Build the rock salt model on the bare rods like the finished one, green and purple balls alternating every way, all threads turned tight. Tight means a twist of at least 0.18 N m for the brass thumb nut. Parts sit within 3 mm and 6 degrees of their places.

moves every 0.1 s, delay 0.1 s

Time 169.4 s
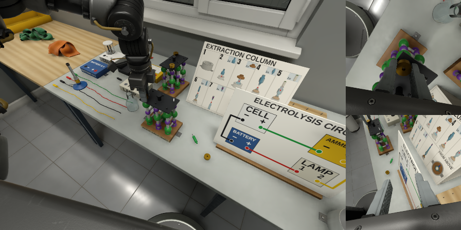C551 R599559304444564552568500573041e659542214 L474605358500600500534500594023e422511334 E513550

L499499502500558500500
L499499502500557500500e501499500
L499499503500557500500
L499499503500558500500
L500499503500558500500e501502501
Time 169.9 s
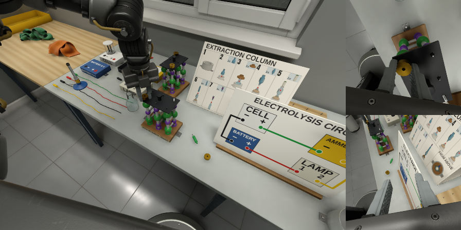C551 R599559304444564552568500573041e659542214 L474606357500600499598500521024e423510333 E513550

L500499503501558500500
L500499503501557500500
L501499503501557500500e500501500
L501499503501558500500
L502499503500558499500
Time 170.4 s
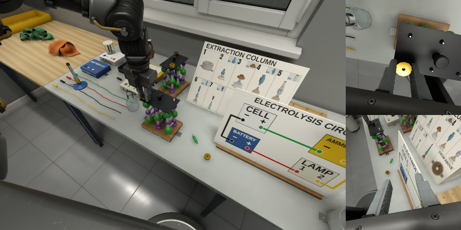C551 R599559304444564552568500573041e659542214 L474605357499600500577500437023e423510333 E513550

L502499503500558499500e500499500
L502499503500557499500
L502499502500558499500
L502499502500558499500e498503501
L503499501500558499500
